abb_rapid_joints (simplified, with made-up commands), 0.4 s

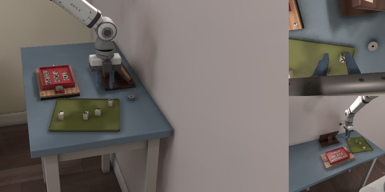R joints 2 36 95 1 50 -91, 625 -13 933, -1 1 -100, 100 -1 -1, 36. Torso joints 496. Base. Camera 368 -1226 1596, 28 82 -49, 95 -30 5
MoveAbsJ [1.5,35.5,95.3,0.6,49.9,-91.4], v10, fine, tool0;
g_MoveTo 35.8;
Set_torso [495.9];
Set_base [0.0,0.0,0.0];

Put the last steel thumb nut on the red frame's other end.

MoveAbsJ [1.8,48.7,73.8,0.1,57.5,-90.4], v300, fine, tool0;
